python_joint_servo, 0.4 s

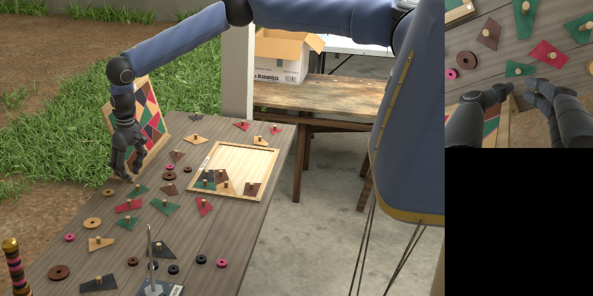R joints 89 31 -111 73 -69 4 72, 905 -267 75, 0 -1 -100, 49 87 -1, 19, tips 0 -21 176, 15 20 178, -15 20 178. Torso joints 833. Base. Camera 358 1130 966, 15 -87 -48, -99 -17 0
arm.servo_j([1.547, 0.538, -1.929, 1.274, -1.212, 0.077, 1.265])
arm.gripper.move(0.019)
arm.move_thumb(0.000, -0.021, 0.176)
arm.move_index(0.015, 0.020, 0.178)
arm.move_middle(-0.015, 0.020, 0.178)
torso.move(0.833)
base.move(0.000, 0.000, 0.000)

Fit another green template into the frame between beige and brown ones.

arm.servo_j([1.500, 0.541, -1.926, 1.290, -1.181, 0.038, 1.279])
arm.gripper.move(0.011)
arm.move_thumb(0.000, -0.017, 0.176)
arm.move_index(0.015, 0.016, 0.178)
arm.move_middle(-0.015, 0.016, 0.178)
